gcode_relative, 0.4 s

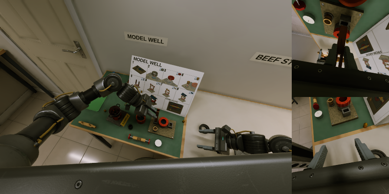R 268 -298 77, 30 69 -66, 92 -39 0, 72. L 402 -68 115, -23 -67 -71, 95 -33 0, 19. Base. Camera 121 -4 708, 56 -3 -83, -5 -100 0

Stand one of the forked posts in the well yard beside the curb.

T2 G91 G1 X0.2 Y0.5 Z-9.7 A-0.2 B0.1 C0.0 S0.0
